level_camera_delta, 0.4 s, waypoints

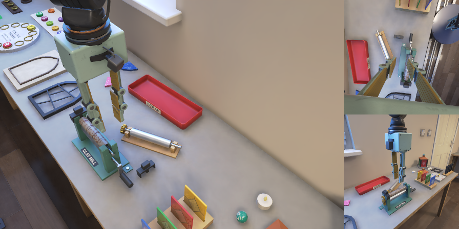R -162 543 521, 1 100 0, -76 1 -65, 44. Camera 702, 0 72 70, 100 0 0

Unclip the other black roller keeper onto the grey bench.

R409504559500500501500
